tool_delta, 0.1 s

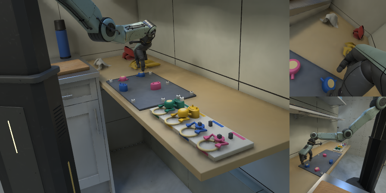R -58 430 1610, 0 100 0, -33 0 95, 34, tips 20 19 149, 20 93 150, 8 53 90, -13 49 79. Base. Camera 493, -3 36 93, 100 8 0

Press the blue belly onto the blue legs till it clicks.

R500500511500500500499t500500500i500500500m500499499r500500499 B500500500
